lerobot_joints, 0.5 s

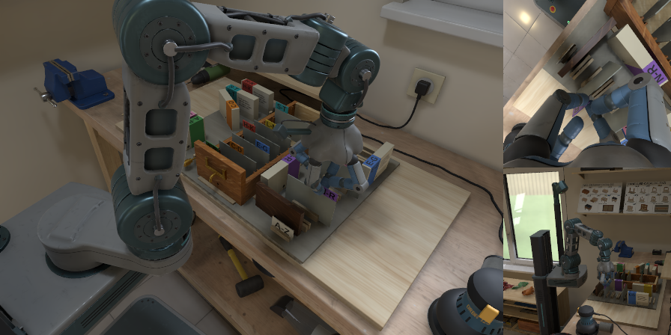R joints 70 -37 4 109 0 66 -23, 397 -335 124, 0 0 -100, 99 -16 0, 0, tips 0 -9 157, 21 0 124, 0 8 157, -21 0 124. Torso joints 576. Base. Camera -105 -494 604, 63 42 -65, 57 -82 2
{"j1.pos": 69.8, "j2.pos": -37.0, "j3.pos": 4.2, "j4.pos": 109.4, "j5.pos": -0.4, "j6.pos": 66.4, "j7.pos": -23.5, "grip.pos": 0, "thumb_x.pos": 0.0, "thumb_y.pos": -8.7, "thumb_z.pos": 156.7, "index_x.pos": 20.8, "index_y.pos": 0.0, "index_z.pos": 124.2, "middle_x.pos": 0.0, "middle_y.pos": 7.6, "middle_z.pos": 156.9, "ring_x.pos": -20.8, "ring_y.pos": 0.0, "ring_z.pos": 124.2, "t1.pos": 576.5, "forward.pos": 0.0, "left.pos": 0.0, "turn_left.pos": 0.0}

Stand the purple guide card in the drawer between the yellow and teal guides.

{"j1.pos": 65.2, "j2.pos": -34.6, "j3.pos": -0.6, "j4.pos": 98.4, "j5.pos": -2.1, "j6.pos": 80.9, "j7.pos": -19.5, "grip.pos": 0, "thumb_x.pos": 0.0, "thumb_y.pos": -2.7, "thumb_z.pos": 153.2, "index_x.pos": 20.8, "index_y.pos": 0.0, "index_z.pos": 124.8, "middle_x.pos": 0.0, "middle_y.pos": -3.3, "middle_z.pos": 150.4, "ring_x.pos": -20.8, "ring_y.pos": 0.0, "ring_z.pos": 124.8, "t1.pos": 576.4, "forward.pos": 0.0, "left.pos": 0.0, "turn_left.pos": 0.0}
